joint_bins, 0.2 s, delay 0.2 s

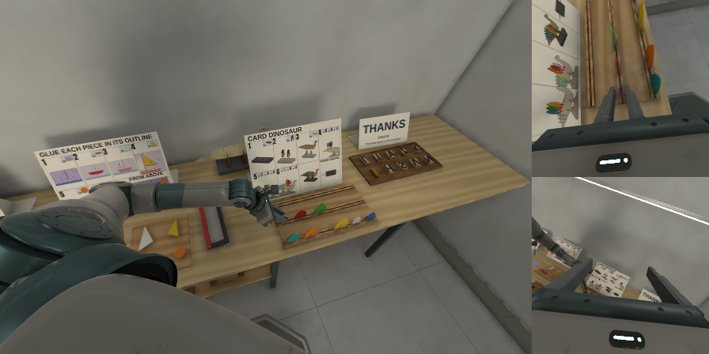R joints 26 47 47 128 -58 89 -16, 396 -361 646, 50 86 -7, 85 -48 21, 128. L joints 25 49 -58 119 -142 56 15, 512 166 61, 39 -41 -83, -72 -69 0, 22. Torso joints 854. Base. Head 27 49. Camera 123 35 776, 58 30 -76, 46 -89 0

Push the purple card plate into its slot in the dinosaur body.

128 128 128 128 128 128 128 255 128 128 128 128 129 128 128 1 128 128 128 128 128 128
